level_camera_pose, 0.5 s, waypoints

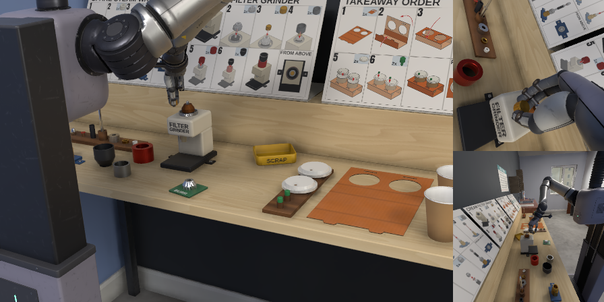R -160 418 1517, 0 100 0, -9 0 100, 10, tips 13 27 104, 20 50 105, 4 50 105, -8 37 47. Base. Camera 603, -2 35 94, 100 5 0
R460605629500600500491500600010t500500500i500500500m500500500r500500500 B500500500

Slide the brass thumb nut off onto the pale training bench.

R445632611500600500471500596000t501515495i498491497m500493497
